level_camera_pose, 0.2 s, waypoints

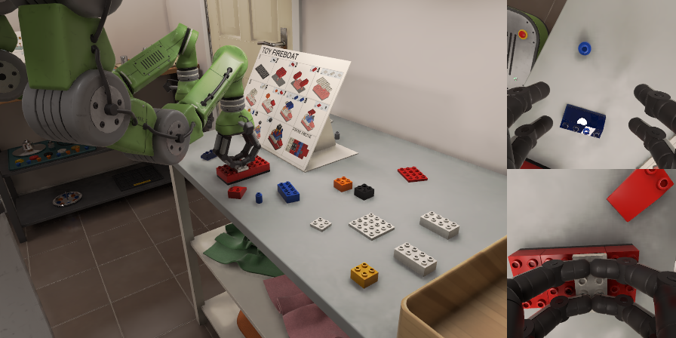R -68 431 916, 0 100 -1, -87 0 -49, 0, tips 18 -7 131, 18 6 131, -18 6 132, -18 -7 131. L -200 394 1102, 0 100 0, 46 0 89, 78, tips 19 47 146, 18 -47 147, -18 -47 146, -18 47 147. Base. Camera 469, -3 44 90, 100 7 0
R483608479500600499413500451000t500500500i500500500m500500500r500500500 L450598525500600500546500589078t500500500i500500500m500500500r500500500 B500500500

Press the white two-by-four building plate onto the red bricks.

R482609481500600500413500451000t500502498i500496498m500493497r500505497 L450599526500600500546500589078 B500499500
